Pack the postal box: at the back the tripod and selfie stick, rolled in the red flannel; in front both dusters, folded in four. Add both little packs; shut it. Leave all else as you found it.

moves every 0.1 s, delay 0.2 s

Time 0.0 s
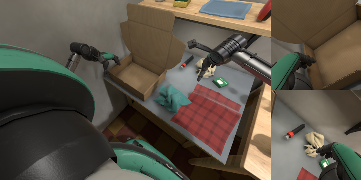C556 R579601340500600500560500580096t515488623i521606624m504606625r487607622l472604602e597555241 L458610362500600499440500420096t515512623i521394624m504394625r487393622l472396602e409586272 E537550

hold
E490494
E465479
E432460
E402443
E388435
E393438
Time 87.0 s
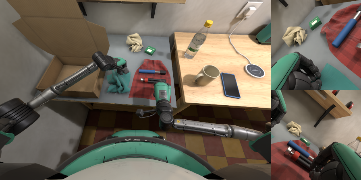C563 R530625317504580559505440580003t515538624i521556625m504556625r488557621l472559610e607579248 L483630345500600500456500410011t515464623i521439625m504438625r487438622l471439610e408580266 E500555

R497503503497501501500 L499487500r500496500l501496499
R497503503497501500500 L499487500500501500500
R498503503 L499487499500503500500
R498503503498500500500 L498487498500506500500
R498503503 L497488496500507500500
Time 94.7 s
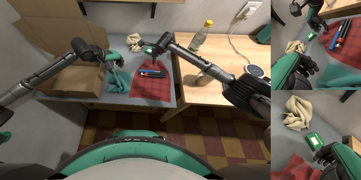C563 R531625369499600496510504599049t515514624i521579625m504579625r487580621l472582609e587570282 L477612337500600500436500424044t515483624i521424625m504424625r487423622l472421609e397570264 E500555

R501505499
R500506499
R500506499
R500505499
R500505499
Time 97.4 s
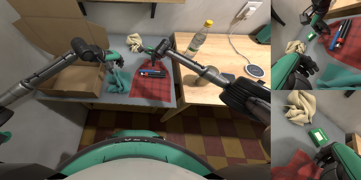C563 R531632368501600497510503599030t515524624i521570625m504568625r488568621l472568609e585573280 L477612337500600500436500424044t515483624i521424625m504424625r487423622l472421609e397570264 E500555

Rt500505500i501494500m500495500r500495500l501495500
Rt500505500i501494500m500495500r500495500l500495500
Rt500505500i500492499m500495500r500495500l500496500
Rt500505500i500491499m500495500r500495500l500496500
Rt500505500i500491499m500495500r500495500l500495500
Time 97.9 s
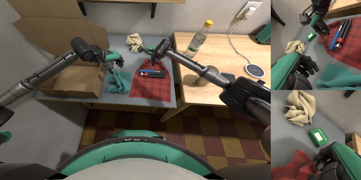C563 R531631368501600498510502600018t515531624i521567626m504560625r487561621l473560609e585573280 L477612337500600500436500424044t515483624i521424625m504424625r487423622l472421609e397570264 E500555

Rt500505500i500492499m500495500r500495500
Rt500505500i500491499m500495500r500495500l500495500
Rt500505500i500491499m500495500r500495500l500495500
Rt500505500i500492499m500495500r500495500l500495500
Rt500506500i500491499m500495500r500495500
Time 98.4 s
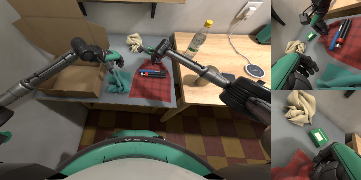C563 R531631368500600498510502600003t515538625i521559626m504553626r487553622l472554609e585573280 L477612337500600500436500424044t515483624i521424625m504424625r487423622l472421609e397570264 E500555

Rt500507499i499491498
Rt500504499m500497498
Rt501516494i499490496m501493496
Rt502527489i498485494m501490495
Rt503534485i498481492m501489495
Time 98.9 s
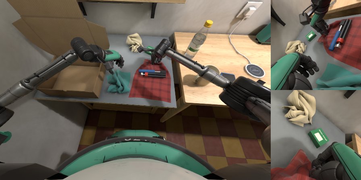C563 R531631368501600498509502600000t515539626i521553627m504550627r487547622l472549609e585573281 L477612337500600500436500424044t515483624i521424625m504424625r487423622l472421609e397570264 E500555

hold
Rt504533485
hold
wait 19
R501498499501500500500
R501496498
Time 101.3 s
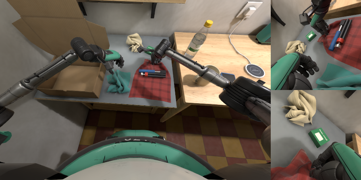C563 R531631368500600497509503600000t514540626i520554626m502549626r487547622l472549609e585573281 L477612337500600500436500424044t515483624i521424625m504424625r487423622l472421609e397570264 E500555

R501494499501500500500
R500492499502500500500
R500491499502500500500
R501492498502500500500
R501492499502500500500
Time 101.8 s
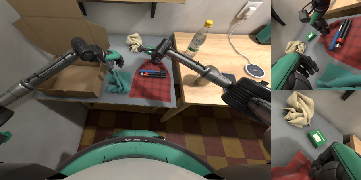C563 R531629367500600500509500600000t514540626i520554627m502549626r487547622l472549609e587572280 L477612337500600500436500424044t515483624i521424625m504424625r487423622l472421609e397570264 E500555

R501492499502500500500
hold
hold
hold
hold
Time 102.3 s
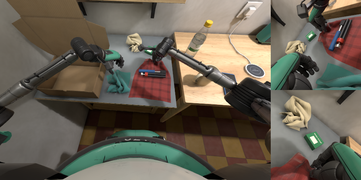C563 R532625367500600503509497600000t514540626i520554627m502549626r487547622l472549609e589572279 L477612337500600500436500424044t515483624i521424625m504424625r487423622l472421609e397570264 E500555

hold
R499499500
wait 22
R499495496501500500500
R499490492502500500500
R500488490
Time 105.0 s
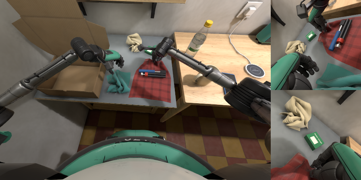C563 R531625367500600503509497600000t514540625i520554627m502549626r487547622l472549609e589572279 L477612337500600500436500424044t515483624i521424625m504424625r487423622l472421609e397570264 E500555

R500489491502500500500
R499490491
R499492490501500500500
R499493490501500500500
R499493490501500500500
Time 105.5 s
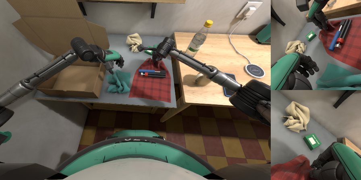C563 R531620363500600506509494599000t514540626i520554627m502549626r487547622l472549609e592572277 L477612337500600500436500424044t515483624i521424625m504424625r487423622l472421609e397570264 E500555

R500494490501500500500
R500495490501499500500
R499495490501499500500
R499495490501500500500
R499497489e506498497
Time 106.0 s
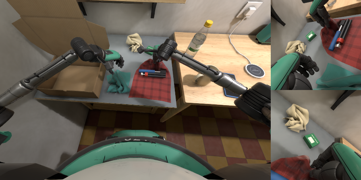C563 R531617357500600509509491599000t514540626i520554627m502549626r487547622l472549609e596572274 L477612337500600500436500424044t515483624i521424625m504424625r487423622l472421609e397570264 E500555

R499498489501500499500
R500499489
R500500488501500500500
R500502488501500500500
R499502488501500500500
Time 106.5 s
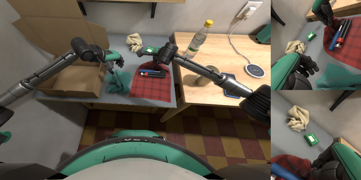C563 R530615352501599511509489599000t514540626i520554627m502549626r487547622l472549609e598571272 L477612337500600500436500424044t515483624i521424625m504424625r487423622l472421609e397570264 E500555

R499503488501500500500
R499503488501500500500
R499503488501500500500
R499504488
R499505488501500500500
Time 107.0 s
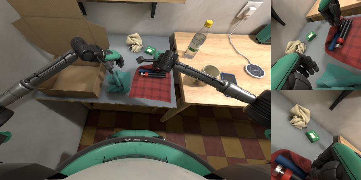C563 R530616345501599513509487599000t514540625i520554627m502549626r487547622l472549609e601572268 L477612337500600500436500424044t515483624i521424625m504424625r487423622l472421609e397570264 E500555

R500506489502500500500
R500507489
R499508489501500499500
R498509489502500499500
R499510490
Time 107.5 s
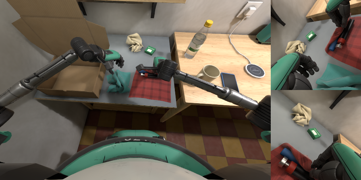C563 R530619340501599515509485598000t514540625i520554627m502549626r487547622l472549609e602574265 L477612337500600500436500424044t515483624i521424625m504424625r487423622l472421609e397570264 E500555

R500506494e502499498
hold
hold
hold
R500502497502500500500
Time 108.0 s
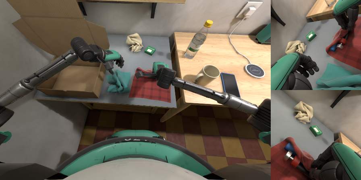C563 R529623336501599517509483598000t514540625i520554627m502549626r487547622l472549609e603575263 L477612337500600500436500424044t515483624i521424625m504424625r487423622l472421609e397570264 E500555

R499503495503500500500
R499504494503500500500
R500504495503500500500
R500505495503500500500
R500506495503500500500
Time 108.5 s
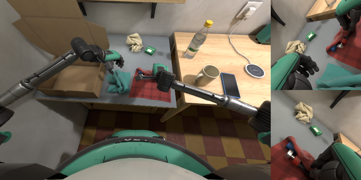C563 R529624334502598520509480598000t514540625i520554627m502549626r487547622l472549609e603576261 L477612337500600500436500424044t515483624i521424625m504424625r487423622l472421609e397570264 E500555

R500508496503500499500
R500509497503500499500
R500509498
R501509499501501500500
R501508499
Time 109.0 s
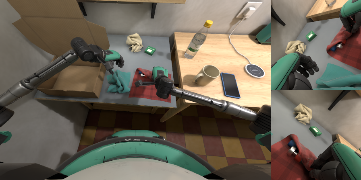C563 R529627333502596527508473596000t514540626i520553626m502549626r487547622l472549609e604577259 L477612337500600500436500424044t515483624i521424625m504424625r487423622l472421609e397570264 E500555

R501506501500500500500
hold
hold
R500500501500500500500
hold
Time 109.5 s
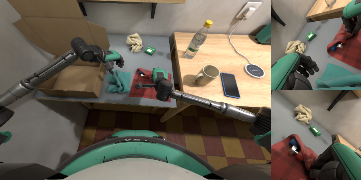C563 R529628332502596528509471595000t514539626i520552626m502549626r487547622l472549609e603578259 L477612337500600500436500424044t515483624i521424625m504424625r487423622l472421609e397570264 E500555

hold
hold
hold
R500500500
hold
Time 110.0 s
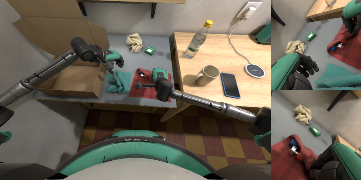C563 R529627332502596529509471595000t514539626i520552626m502549626r487547622l472549609e604577258 L477612337500600500436500424044t515483624i521424625m504424625r487423622l472421609e397570264 E500555

hold
hold
R500500500
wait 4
R500500500t503527489i500487495m502495496r500503500l500503501
Rt502509495i501501499m501505498r500507500l501506500
Rt501493498i501509499m501512500r499516500l500516500
Rt500489499i501510500m501514500r500514500
Rt500486500i501512499m501514500r500510500l500507500
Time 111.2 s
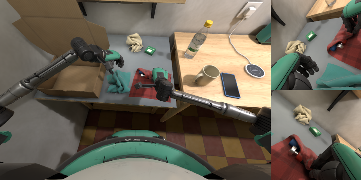C563 R529627332502596529509471595000t515540625i520554626m503550626r487549622l472551610e604577258 L477612337500600500436500424044t515483624i521424625m504424625r487423622l472421609e397570264 E500555

Rt500492501i501510500m501509500r501505500l500505500
Rt500498500i500509499m501506500
Ri500506500r500501500
hold
Ri500503501m500502501
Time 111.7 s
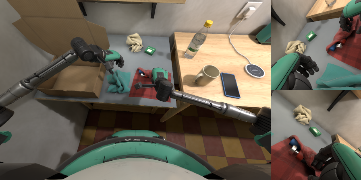C563 R529627332502596529509471595022t515528624i521565624m504565625r488565622l472566609e604577258 L477612337500600500436500424044t515483624i521424625m504424625r487423622l472421609e397570264 E500555

Rm499501501
Ri500502501
Ri500501501m499500501
R502500500499498500500i500500502
R503497500498496499500m500500501
R504494500498495499500i500500501m500499501
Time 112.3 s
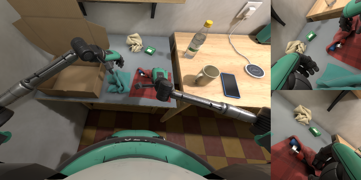C563 R528627332502596529509471595022t515529624i521567624m504566625r487565622l472567609e604577258 L477612337500600500436500424044t515483624i521424625m504424625r487423622l472421609e397570264 E500555

R504490499499494499500
R505488498498491499500i500498499m500498499
R508487498496488499500m500499499
R512487498495486500500
R515488499495486500500i500499500
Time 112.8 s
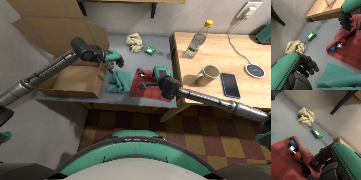C563 R531623331501597526498474597021t515529624i521566626m504565626r487565622l472567609e608573257 L477612337500600500436500424044t515483624i521424625m504424625r487423622l472421609e397570264 E500555

R519489499495485499500
R521488499495485499500
R524488499496486500500
R526489499496486500500
R519493500497490500500
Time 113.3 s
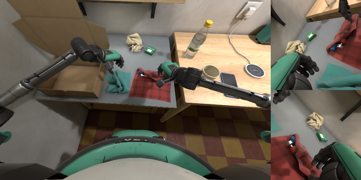C563 R539617330497599516472483594020t515529624i521564625m504564625r487565622l472567609e619558254 L477612337500600500436500424044t515483624i521424625m504424625r487423622l472421609e397570264 E500555

R508497501
hold
hold
R500499491499499500500t500495500i500505500m500505500r500505500l500505500 L509497501500501500500t500498500r500502500l500502500
R501499483498498499500t500490500i500511500m500511500r500510500l500511500 L518495503500502500500t500493499i500502500m500502500
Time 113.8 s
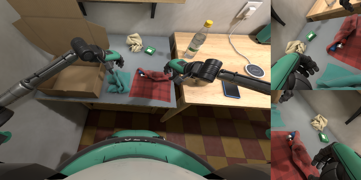C563 R546614330495599512459487590020t515529624i521564625m504564625r487565622l472567609e624549250 L477612337500600500436500424044t515483624i521424625m504424625r487423622l472421609e397570264 E500555

R502499481498497499500t500490500r500510500 L522495504500502500500t500498500
R501500482499496499500 L521497504500502500500t500496500m500501500
R500500482498496499500 L521497504500503500500t500502500m500501500
R500500483498497500500 L521497503t500502500
R501499485498497500500 L521497503500502500500
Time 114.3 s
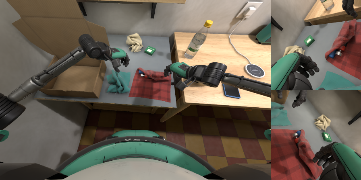C563 R547614322495599510455489588040t515519624i521575625m504575625r487575622l472577609e626546246 L485610338500600500433500425039t515479624i521426625m504425625r487425622l472423609e403572269 E500555

R501499486498497499500 L521498503500502500500
R500499488498497499500 L520499503500503500500
R499500489498497499500 L520499502
R499501490499497499500 L521500502500501499500
R500501491499498499500 L521500503
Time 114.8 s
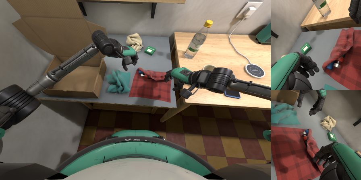C563 R547614314496600506449493586042t515518624i521575625m504575625r487575622l472578609e628542243 L497609340500600500430499429040t515480624i521426625m504426625r487425622l472423609e411574275 E500555

R500502492 L521501503
R499503492498499500500 L521502502
R498505493498499499500 L520504501
R498506493499499499500 L520504502
R498506494499499499500 L521504502
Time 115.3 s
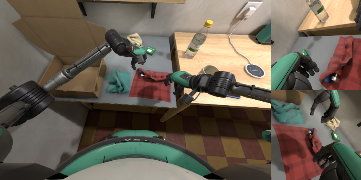C563 R547615309497600504446495584042t515518624i521575625m504575625r487575622l472578609e628541241 L508610341500600499429500429040t515480624i521426625m504426625r487425622l472423609e420576279 E500555

R498507494498499499500 L521505501
R497508495498498499500 L520506501
R496509496 L520506502
R497509497499499499500 L521507502
R497508498499499499500 L519507501
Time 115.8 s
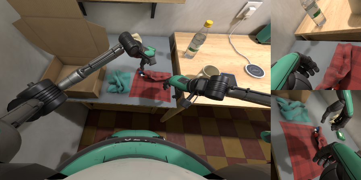C563 R546619306499600501444499583042t515518624i521575625m504575625r487575622l472578609e628543242 L519612342500600499429500429040t515480624i521426625m504426625r487425622l472423609e430577282 E500555

R498505499 L512504500
hold
hold
hold
L500501500
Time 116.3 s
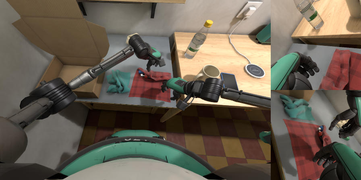C563 R544622305500600500443500582042t515518624i521575625m504575625r487575622l472578609e627546243 L527615343500600500429500429040t515481624i521426625m504426625r487425622l472423609e436578283 E500555

L500503499500500501500
L500504499499500501500
L499505499499500501500
L499505499499500502500
L499506499498501502500
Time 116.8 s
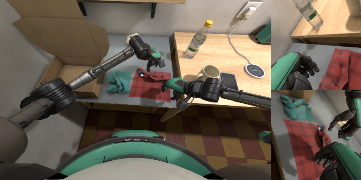C563 R544622305500600500443500582042t515518624i521575625m504575625r487575622l472578609e627545243 L526616343499600499429499429040t515481624i521426625m504426625r487425622l472423609e437578283 E500555

L500505499
L500505499499500501500
L500505499499500502500
L499505499498500502500
L500505500498500502500
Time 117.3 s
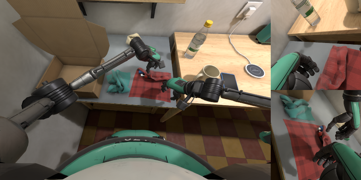C563 R544622305500600500443500582042t515518624i521575625m504575625r487575622l472578609e627545243 L526619342497600497429495430040t515481624i521426625m504426625r487425622l472423609e438578283 E500555

L500506500
L500506500499500501500
L500505500
L500504500
L500504500
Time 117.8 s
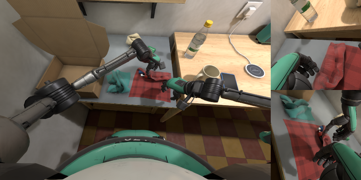C563 R544622305500600500443500582042t515518624i521575625m504575625r487575622l472578609e627545243 L526622342494600494429491430040t515481624i521426625m504426625r487425622l472423609e439578283 E500555

L500504500
L500503499
L500503499
hold
hold
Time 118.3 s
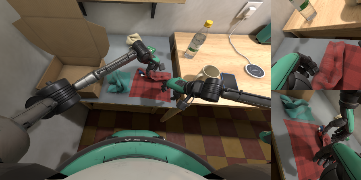C563 R544622305500600500443500582042t515518624i521575625m504575625r487575622l472578609e627545243 L526625342494600494429491430040t515481624i521426625m504426625r487425622l472423609e440578283 E500555

hold
Lt500495500i500504500m500505500r500505500l501506500
hold
Li500504500m500505500r500505500l500506500
Lt500496500i500504500m500505500r500506500l500505500
Li500504500m500505500l500505500
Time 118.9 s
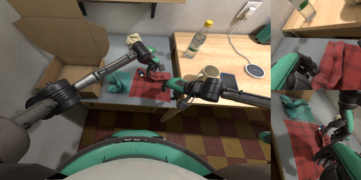C563 R544622305500600500443500582042t515518624i521575625m504575625r487575622l472578609e627545243 L526625342494600494429491430033t515477624i521428625m504429625r487429622l473428609e440579283 E500555

Lt500496500i500504500m500505500r500506500l500505500
Lt500496500i500504500m500505500r500506500l500505500
Lt500496500i500504500m500505500r500506500l500505500
Lt500496500i500504500m500505500r500506500l500505500
Lt500496500i500504500m500505500r500506500l500504500
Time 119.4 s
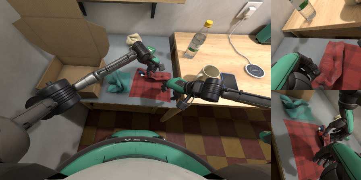C563 R544622305500600500443500582042t515518624i521575625m504575625r487575622l472578609e627546243 L526625342494600494429491430022t515473624i521434625m504436625r487437622l472435609e440579283 E500555

Lt500496500i500504500m500505500r500506500l500504500
Lt500495500i500504500m500505500r500506500l500505500
Lt500495500i500504500m500506500r500506500
Lt500495500i500505500m500506500r500506500l500505500
Lt500495500i500505500m500506500r500505499l500505500
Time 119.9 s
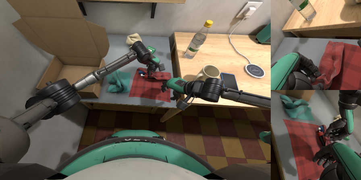C563 R544622305500600500443500582042t515518624i521575625m504575625r487575622l472578609e627546243 L526625342494600494429491430010t515467624i521440625m504444626r487446622l472442609e440579283 E500555

Lt500495500i500505500m500506500l500505500
Lt500494500i500505500l501505500
Lt500493500i500506500r500501500
Li500507499
L499501500t500494498i499504499m500503498
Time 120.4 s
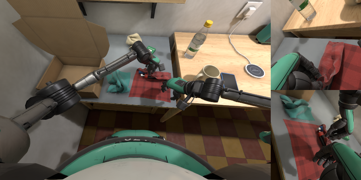C563 R544622305500600500443500582042t515518624i521575625m504575625r487575622l472578609e627545243 L526625342494600494429491430000t515463625i521446626m504451627r487453621l472449609e440578283 E500555

Lt501483494i499509497m501506496
Lt502472488i498513494m501509494
Lt504465484i498517492m501511494
hold
hold
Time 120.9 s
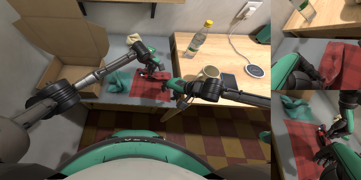C563 R544622305500600500443500582042t515518624i521575625m504575625r487575622l472578609e627546243 L526625342494600494429491430000t515462626i521449626m504450627r487453621l473451609e440578283 E500555

hold
L499498500e497497502
L499495499
L498493499
L498492499
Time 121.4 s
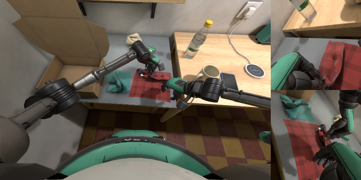C563 R544622305500600500443500582042t515518624i521575625m504575625r487575622l472578609e627546243 L525624342493600494429491430000t516460625i522449626m502453625r487453621l473451609e439578283 E500555

L498492499
L499493499
L498493499
L498493499
hold
